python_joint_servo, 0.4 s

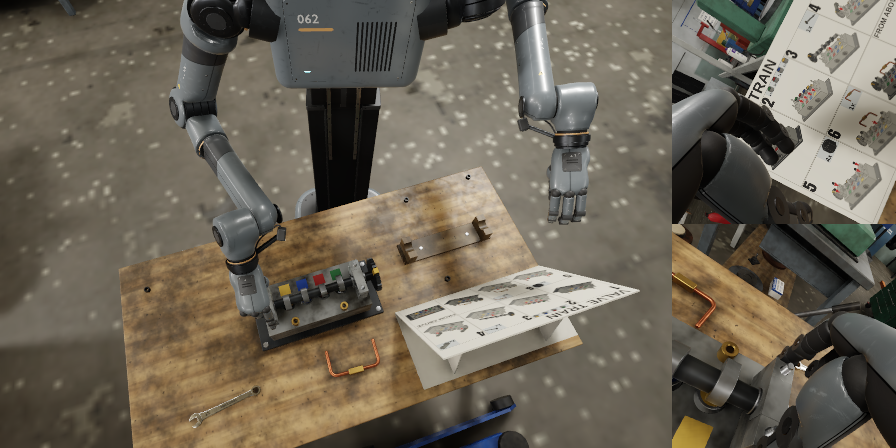R joints -4 30 -28 112 7 -58 29, 501 -188 930, 2 2 -100, 99 16 2, 54, tips 17 -2 125, 28 92 127, 6 45 64, -14 42 57. L joints -62 41 22 141 36 -31 -6, 318 457 1054, 25 24 -94, -96 21 -20, 46, tips 17 -16 123, 26 -78 124, 6 -78 125, -15 -78 121. Torso joints 829. Base. Camera 720 -25 1819, -43 0 -90, 1 100 0
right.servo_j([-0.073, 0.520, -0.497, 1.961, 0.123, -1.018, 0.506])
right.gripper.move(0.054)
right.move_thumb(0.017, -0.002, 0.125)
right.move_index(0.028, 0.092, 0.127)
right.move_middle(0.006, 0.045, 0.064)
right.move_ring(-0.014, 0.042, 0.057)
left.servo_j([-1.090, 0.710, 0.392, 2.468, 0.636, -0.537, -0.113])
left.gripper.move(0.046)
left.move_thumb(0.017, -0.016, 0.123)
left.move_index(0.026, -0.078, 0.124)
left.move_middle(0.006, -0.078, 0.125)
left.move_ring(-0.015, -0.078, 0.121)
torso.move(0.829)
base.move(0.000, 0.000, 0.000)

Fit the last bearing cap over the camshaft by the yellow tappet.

right.gripper.move(0.057)
right.move_thumb(0.017, -0.004, 0.125)
right.move_index(0.028, 0.096, 0.127)
right.move_ring(-0.013, 0.042, 0.057)
left.gripper.move(0.047)
left.move_thumb(0.017, -0.015, 0.123)
left.move_index(0.026, -0.077, 0.125)
